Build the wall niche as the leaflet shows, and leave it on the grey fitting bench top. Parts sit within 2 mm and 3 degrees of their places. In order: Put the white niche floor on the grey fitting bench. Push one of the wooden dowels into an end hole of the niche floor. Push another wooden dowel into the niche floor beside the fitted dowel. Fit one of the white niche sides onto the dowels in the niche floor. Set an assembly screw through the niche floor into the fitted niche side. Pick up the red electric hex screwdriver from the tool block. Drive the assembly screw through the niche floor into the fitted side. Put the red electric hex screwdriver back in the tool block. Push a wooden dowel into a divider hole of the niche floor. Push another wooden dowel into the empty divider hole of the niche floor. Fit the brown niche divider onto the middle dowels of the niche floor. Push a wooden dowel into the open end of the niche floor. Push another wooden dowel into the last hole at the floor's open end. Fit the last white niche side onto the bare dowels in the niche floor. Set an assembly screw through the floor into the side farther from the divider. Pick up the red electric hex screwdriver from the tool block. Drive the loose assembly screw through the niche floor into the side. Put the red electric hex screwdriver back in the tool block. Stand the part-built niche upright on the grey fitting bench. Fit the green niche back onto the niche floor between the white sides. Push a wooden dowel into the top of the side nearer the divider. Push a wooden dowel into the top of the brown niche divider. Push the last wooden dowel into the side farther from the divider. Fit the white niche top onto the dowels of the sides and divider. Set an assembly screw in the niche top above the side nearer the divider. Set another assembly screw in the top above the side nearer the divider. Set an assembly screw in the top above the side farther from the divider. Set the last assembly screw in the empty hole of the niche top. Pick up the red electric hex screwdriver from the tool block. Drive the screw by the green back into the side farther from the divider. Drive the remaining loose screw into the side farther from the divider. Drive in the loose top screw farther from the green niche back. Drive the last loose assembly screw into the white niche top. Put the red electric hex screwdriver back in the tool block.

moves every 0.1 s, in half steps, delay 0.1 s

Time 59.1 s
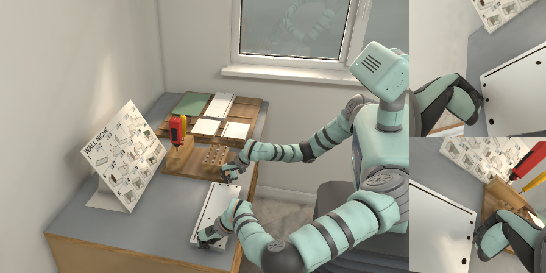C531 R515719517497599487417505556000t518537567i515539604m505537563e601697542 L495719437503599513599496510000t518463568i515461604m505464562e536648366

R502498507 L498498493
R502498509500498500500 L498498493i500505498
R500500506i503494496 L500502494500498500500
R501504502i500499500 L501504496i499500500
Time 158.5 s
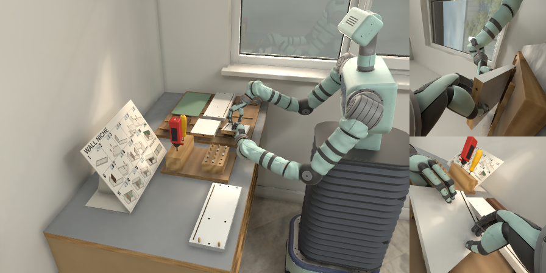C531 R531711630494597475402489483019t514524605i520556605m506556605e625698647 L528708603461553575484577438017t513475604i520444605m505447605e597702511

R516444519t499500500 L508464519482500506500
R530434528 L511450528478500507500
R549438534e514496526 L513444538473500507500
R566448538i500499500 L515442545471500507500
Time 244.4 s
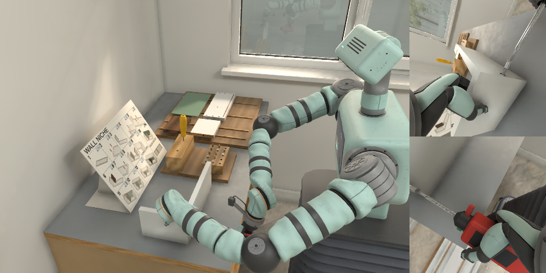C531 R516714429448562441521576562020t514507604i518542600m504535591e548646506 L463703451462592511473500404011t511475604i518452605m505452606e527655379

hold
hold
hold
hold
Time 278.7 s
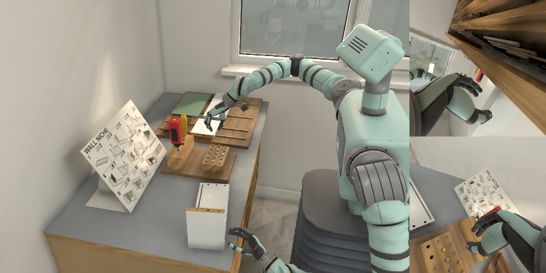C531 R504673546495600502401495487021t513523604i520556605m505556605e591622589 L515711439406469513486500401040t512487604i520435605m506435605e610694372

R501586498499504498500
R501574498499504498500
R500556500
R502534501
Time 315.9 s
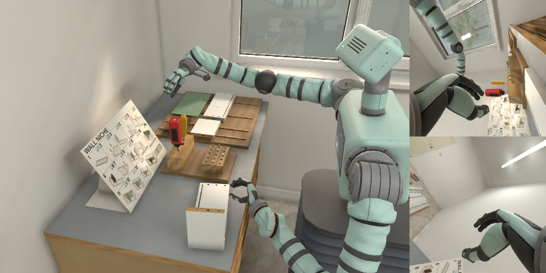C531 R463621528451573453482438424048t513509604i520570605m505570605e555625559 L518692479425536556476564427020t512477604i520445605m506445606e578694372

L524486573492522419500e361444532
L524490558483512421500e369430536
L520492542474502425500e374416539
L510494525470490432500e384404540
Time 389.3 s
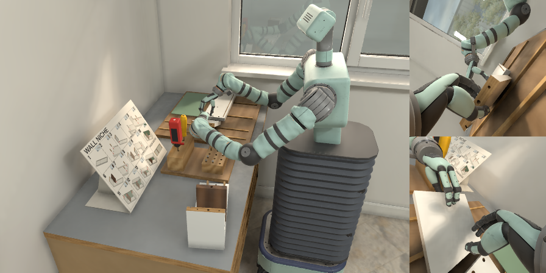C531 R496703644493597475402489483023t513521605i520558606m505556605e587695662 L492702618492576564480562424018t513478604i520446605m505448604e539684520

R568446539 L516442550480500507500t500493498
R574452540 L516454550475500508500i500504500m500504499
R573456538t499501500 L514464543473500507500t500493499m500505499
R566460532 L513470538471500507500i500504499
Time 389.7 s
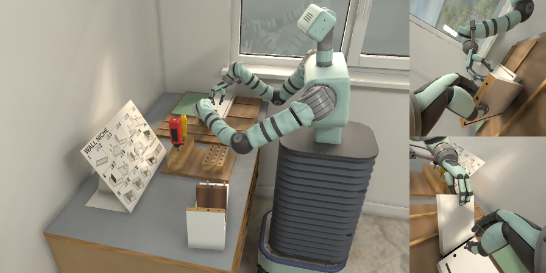C531 R510691652493597475402488483020t513523604i520556605m505556605e594695671 L494691628488585552477548415015t513476603i519448605m506449605e530673524

R557464527e531492533 L514474535471500507500t500492499i500505499m499506498
R542474521e521494524 L512478532473500507500m499506498
R527482513e514494518 L512478534473500507500t500491498m499506498
R515490504 L512478534473500507500t500490498i499505499m500506498
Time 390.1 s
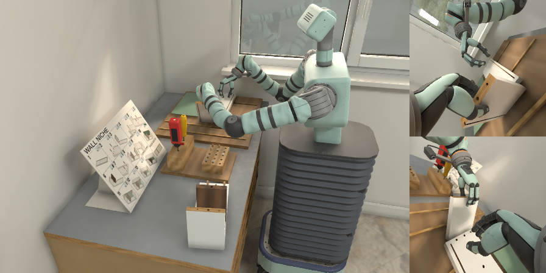C531 R521685658493597475402489483020t512523604i520556605m505556605e601693678 L497687636484593532475528407014t513477604i520449605m505450605e524660532

R506494500 L511476528473498507500
L513468507471498507500
L513460483474496506500
L512456447484492504500
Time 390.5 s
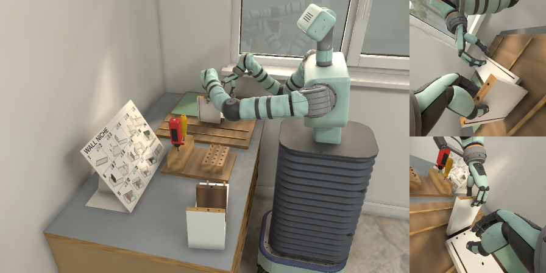C531 R522685659493597475402489483020t512523604i520556605m505556605e602693680 L499682640478597511475505403014t512476604i520449605m506450606e523648543

L509454418494492500500
L507456403499492498500
L505458402499492496500
L505458404499492496500
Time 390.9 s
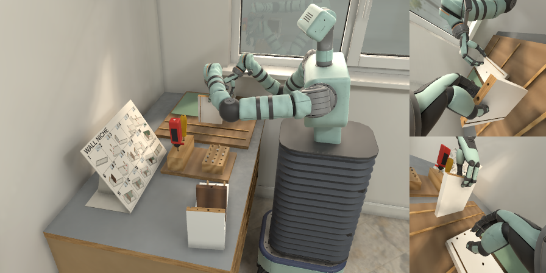C531 R522684658494597475402489483020t512523604i520556605m505556605e602693680 L500673622477597504482500402014t512476604i520449605m506450606e519641530

L506458406499490496500
L506462413499492498500
L507466425501494498500
L504474445501496498500
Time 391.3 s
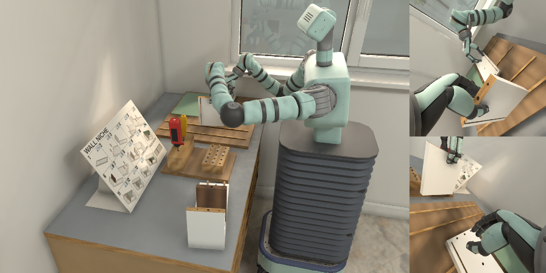C531 R522684659494597475402489483020t512523604i520556605m505556605e602693680 L501665603478598503489500401014t512476604i520449605m506450606e519636510

L503482464499496498500
L503488480
hold
hold
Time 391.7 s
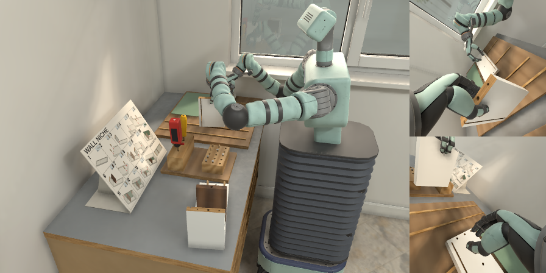C531 R522685659494597475402489483020t512523604i520556605m505556605e602693680 L501662596479598502491500400014t512476604i520449605m506450606e521633502

hold
B499503500
B497510500
B495520500
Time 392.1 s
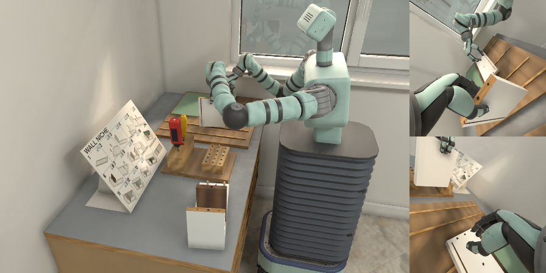C531 R522685658494597475402489483020t512523604i520556605m505556605e602693679 L501662595480598501491500400014t512476604i520449605m506450606e521633502

B492531500
Lt502491497m499507496 B489541500
L501496488 B487549500
B486555500
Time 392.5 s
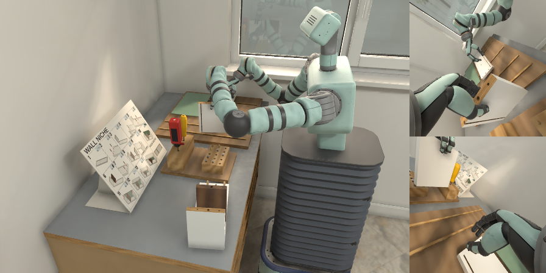C531 R522685642494597475402489483020t512523604i520556605m505556605e602693666 L502662579480598502491500400014t513476604i520449605m505450605e522633488

B485559500
B484562500
Lt500490498m500505498 B483562501
B484560501
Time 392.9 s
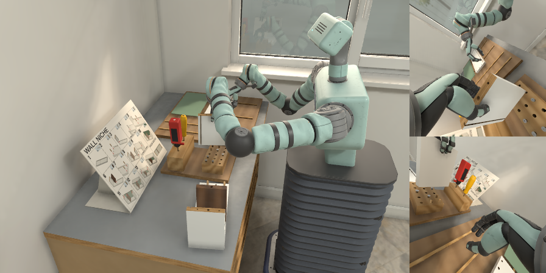C531 R522685614494597475402489483020t512523604i520556605m505556605e603693639 L502662552480598502491500400014t514477604i520449605m505451605e521633462

B485556500
B487551500
B489544500
B491535500
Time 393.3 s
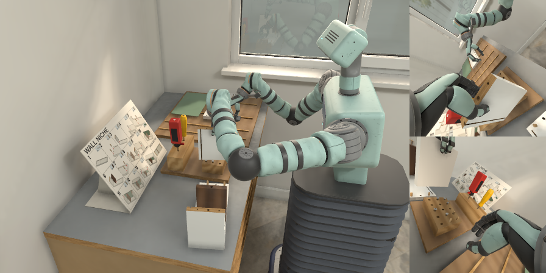C531 R523684588494597475402489483020t512523604i520556605m505556605e603693613 L502662525480598502491500400014t513476604i520449605m505450605e522633435

B493524500
B496514500
hold
hold
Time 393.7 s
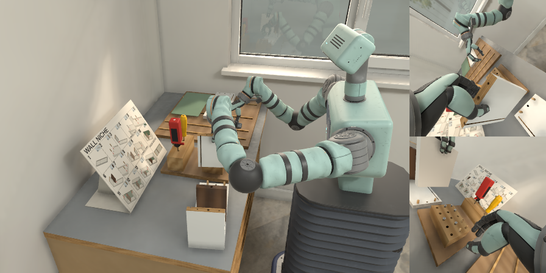C531 R523684579494597475402489483020t512523604i520556605m505556605e603693601 L502662516480598502491500400014t513476604i520449605m505450605e522633424

hold
L502496499
hold
hold
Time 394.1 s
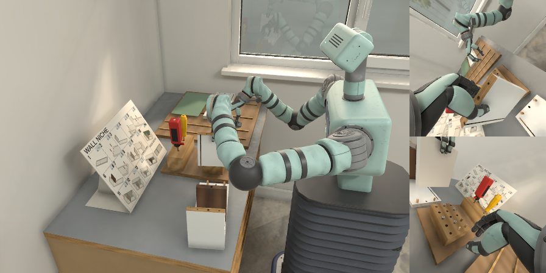C531 R523685580494597475402489483020t512523604i520556605m505556605e603693601 L502662517480598502491500400014t513476604i520449605m505450605e522633423

hold
hold
Lt499490497i499505498
hold
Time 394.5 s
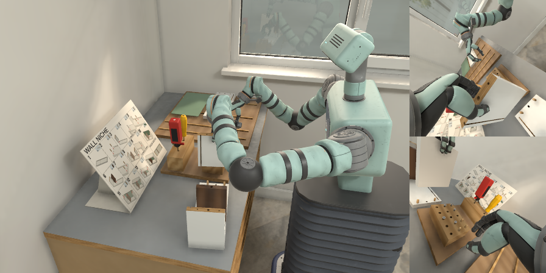C531 R523685580494597475402489483020t512523604i520556605m505556605e603693601 L502662517480598502491500400014t513476604i520449605m505450605e522633423

L502502499
L503522497
L503540497
L502552499
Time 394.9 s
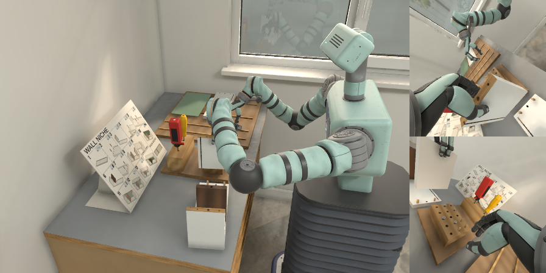C531 R523684580494597475402489483020t512523604i520556605m505556605e603693601 L502666517480598502491500400014t512476604i519450605m505450605e522635423

L502556499
L503544497
L503524497
L502508499
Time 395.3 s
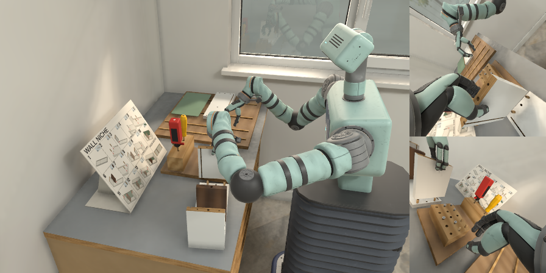C531 R523685580494597475402489483020t512523604i520556605m505556605e603693601 L502678516480598502491500400014t512476604i519450605m505450605e523642422

hold
hold
hold
hold
hold
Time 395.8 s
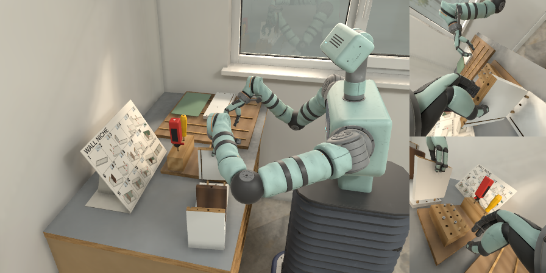C531 R523685580494597475402489483020t512523604i520556605m505556605e603693601 L502678516480598502491500400014t512476604i519450605m505450605e523643422

hold
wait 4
L504494499t501490498
hold
hold
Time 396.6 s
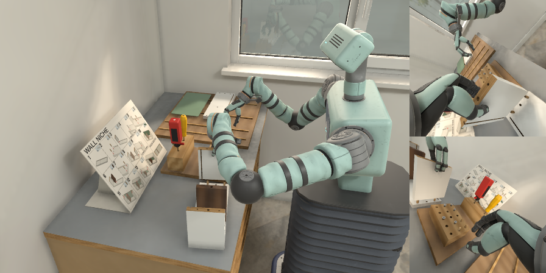C531 R523685580494597475402489483020t512523604i520556605m505556605e603693601 L502678516480598502491500400014t512477604i519450605m505450605e523643422

L502496499498502499500
L502498499
L504498499498500501500
L504498499496500501500
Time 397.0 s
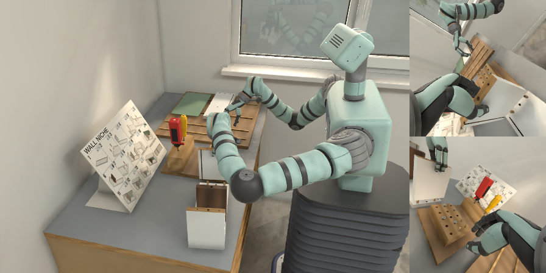C531 R523685580494597475402489483020t512523604i520556605m505556605e603693601 L502679516480598501490499400014t512477605i519450605m505450605e523643423

L502498501496500501500
L502500501496500501500
L504498499496500501500
L504498499498502501500
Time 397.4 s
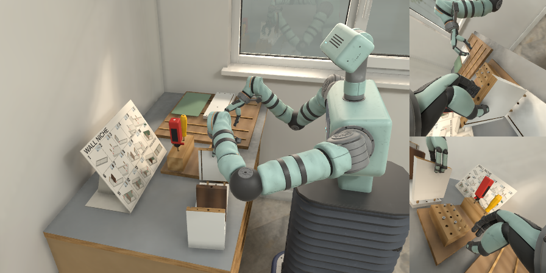C531 R523685580494597475402489483020t512523604i520556605m505556605e603693601 L502679517479598497490495401014t512477605i519450605m505450605e523642424

hold
hold
hold
hold
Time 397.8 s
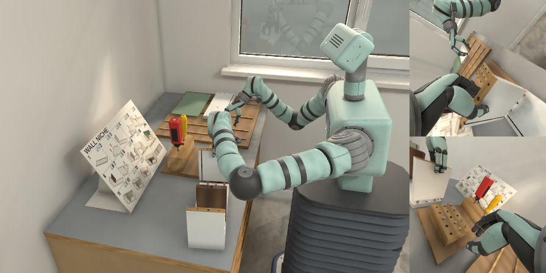C531 R523685580494597475402489483020t512523604i520556605m505556605e603693601 L503679517479598497489494401014t512477605i519450605m505450605e522642424

hold
hold
hold
hold
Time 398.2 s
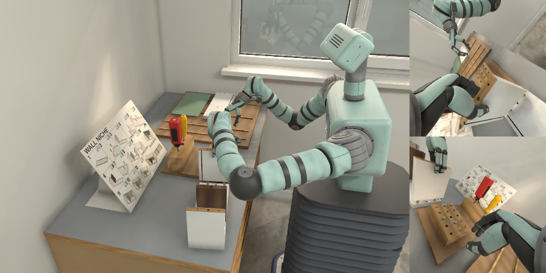C531 R523685580494597475402489483020t512523604i520556605m505556605e603693601 L503679517479598497489494401014t512477605i519450605m505450605e522642424

hold
L502496501498498501500
hold
L502496501498500499500
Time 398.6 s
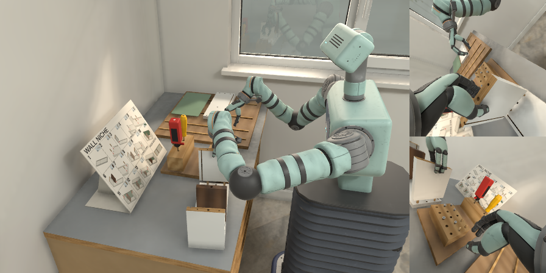C531 R523685579494597475402489483020t512523604i520556605m505556605e603693601 L502679517478598496490493401014t512477605i519450605m505450605e522642425

L502496501498500499500
L502496501498500501500
L502496501498500501500
hold
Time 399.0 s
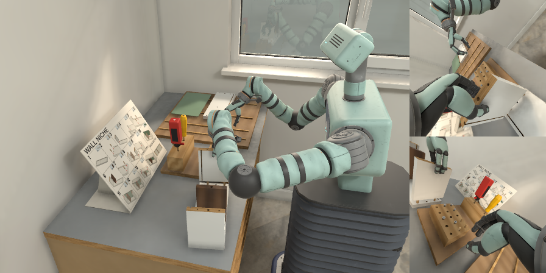C531 R523685580494597475402489483020t512523604i520556605m505556605e603693601 L502680517478597494490492401014t512477605i519450605m505450605e522641425

hold
hold
hold
hold
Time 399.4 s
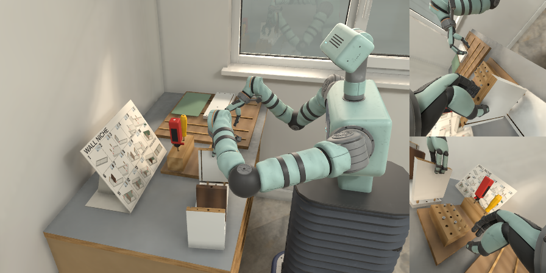C531 R523685580494597475402489483020t512523604i520556605m505556605e603693601 L502680517478597494490491401014t512477605i519450605m505450605e522641426

hold
hold
L503498497
L501500496
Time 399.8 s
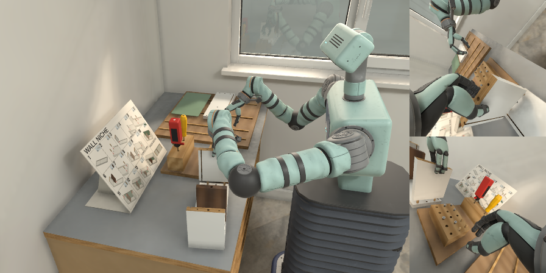C531 R523685580494597475402489483020t512523604i520556605m505556605e603693601 L502680517478597494490491401014t512477605i519450605m505450605e522641426

L501502498
L502502499
L502500499
L502500499
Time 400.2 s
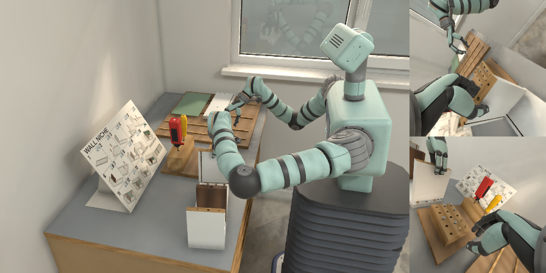C531 R523685580494597475402489483020t512523604i520556605m505556605e603693601 L502681517478597494490491401014t512477605i519450605m505450605e522642426

L502502499
L502502499
hold
hold
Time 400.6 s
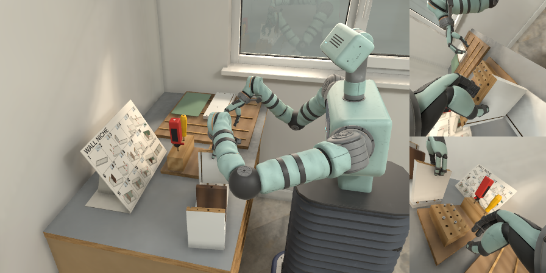C531 R523685580494597475402489483020t512523604i520556605m505556605e603693601 L502682517478597494490491401014t512476605i519450605m505450605e522642426

Lt502490497
hold
hold
L502498499
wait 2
Lt502486496i499506498m499508496
Lt504472488i498513494m499515492
Lt506459476i497520490m498521487
Lt507458474i497521489m498522486
L502504499i497521489m496523486
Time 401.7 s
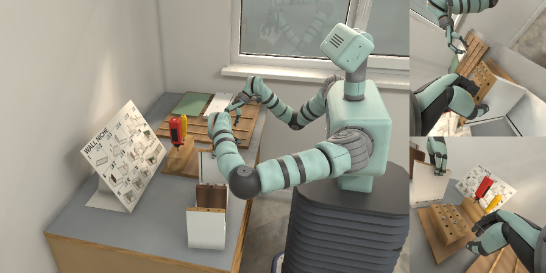C531 R523685580494597475402489483020t512523604i520556605m505556605e603693601 L502682517478597494490491401012t513475604i519451605m507451605e522642426

L503512497
L501516496
L501520498498500499500
L501524496
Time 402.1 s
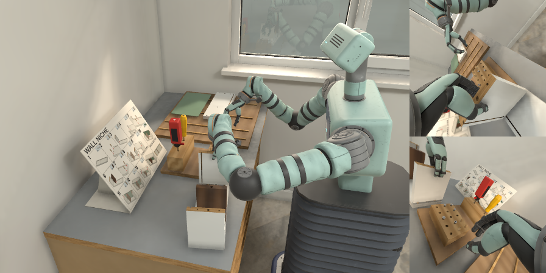C531 R523684580493597475402489483020t512523604i520556605m505556605e603693601 L502683517478597494490492401011t512474604i519451604m506450605e522643425

L501526496
L501528496
L501528496
hold
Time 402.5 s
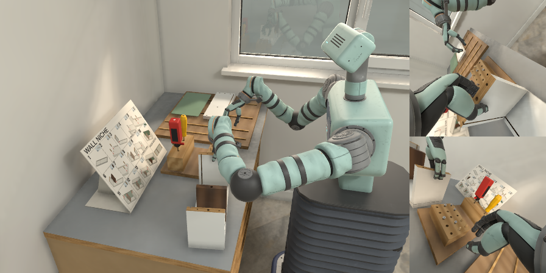C531 R523684580493597475402489483020t512523604i520556605m505556605e603693601 L502686517478597494490492401011t512475604i518451604m506451604e523645426

Lt508458474m498522488
L500522494
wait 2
L499518496t506465483i498516493m499517491
L501512496t502487496i500506498m500506497
L501508496t500501500i501500500m501500500
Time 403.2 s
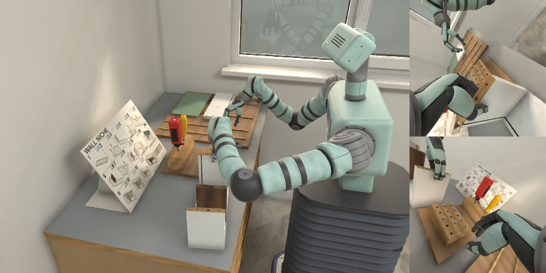C531 R523684580493597475402489483020t512523604i520556605m505556605e603693601 L503686517478597494490491401011t511475604i517451604m505451604e523645426

L499502498t501501500i503499500m501499500
L501498498t501501500i501498500m500498500
L503492497t500501500i500498500m499498500
L505492497t500504499i500494500m500493500
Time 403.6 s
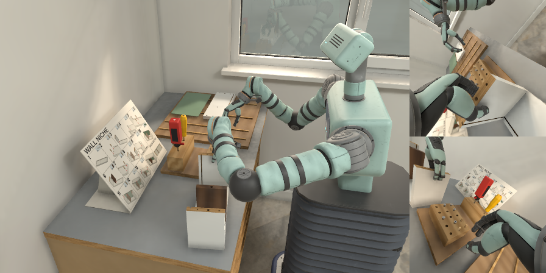C531 R523685580494597475402489483020t512523604i520556605m505556605e603693601 L502687517478597493490491401016t511478604i519449604m506449605e522645426

Lt501507500i500487500m500488500
Lt501505501i501490501m500490501
Li501495501m500495501
hold
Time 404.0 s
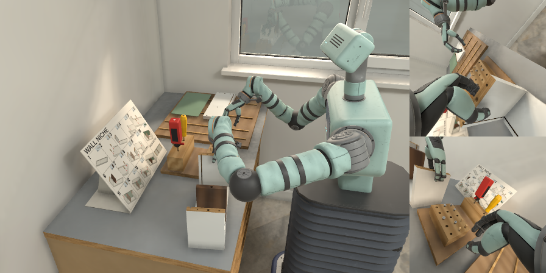C531 R523684580493597475402489483020t512523604i520556605m505556605e603693601 L503686517478597493490491401032t512483604i519439605m505439605e522644426

hold
hold
L502482499
L502468501
L500462500
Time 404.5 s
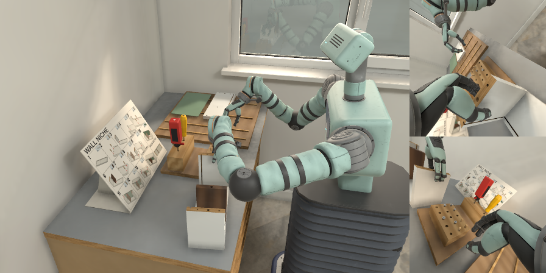C531 R523684580494597475402489483020t512523604i520556605m505556605e603693601 L503685517478597493490491401033t512484605i520438605m505438605e522644426

L501460498
L502464499
L502476499
L502486499
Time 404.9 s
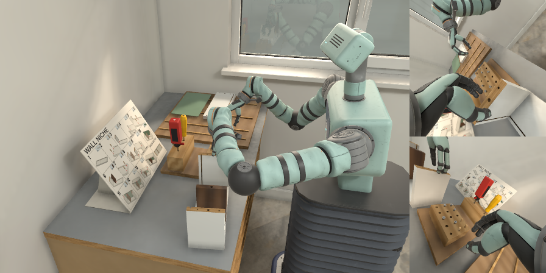C531 R523684580494597475402489483020t512523604i520556605m505556605e603693601 L502677517478597493490491401033t512484605i520438605m505438605e522639426

hold
hold
hold
R490506483506502500500 L507502498502500507500t501503500i500496500m500496500
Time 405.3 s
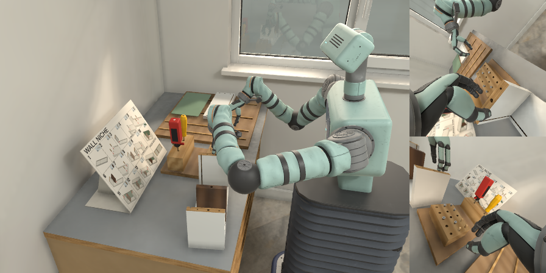C531 R523684580494597475402489483020t512523604i520556605m505556605e603693601 L503675517478597493490491401033t512484605i520438605m505438605e521638426

R476518467511504497500 L511506497502500515500
R463526451518506494500 L514510495503502521500t500502500m500497500
R454534440522508493500e450504454 L516514496505502528500
R454534438522508493500 L520516495506502531500
